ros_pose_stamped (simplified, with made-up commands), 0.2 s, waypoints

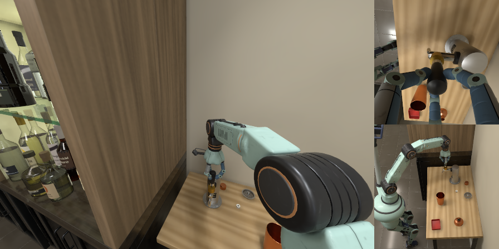R 554 70 283, 0 0 -100, 70 -71 0, 23, tips 0 -18 146, 15 12 146, -20 7 146. Camera 68 208 727, 94 -3 -34, -3 -100 0
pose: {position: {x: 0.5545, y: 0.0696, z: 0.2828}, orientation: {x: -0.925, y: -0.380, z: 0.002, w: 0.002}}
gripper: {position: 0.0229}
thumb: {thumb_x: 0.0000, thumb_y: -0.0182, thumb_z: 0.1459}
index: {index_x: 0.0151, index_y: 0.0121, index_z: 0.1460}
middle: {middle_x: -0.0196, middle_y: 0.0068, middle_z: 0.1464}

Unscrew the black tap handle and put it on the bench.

pose: {position: {x: 0.5533, y: 0.0674, z: 0.2848}, orientation: {x: -0.809, y: -0.588, z: 0.002, w: 0.001}}
gripper: {position: 0.0076}
thumb: {thumb_x: 0.0000, thumb_y: 0.0086, thumb_z: 0.1289}
index: {index_x: -0.0153, index_y: -0.0104, index_z: 0.1200}
middle: {middle_x: 0.0189, middle_y: -0.0067, middle_z: 0.1185}
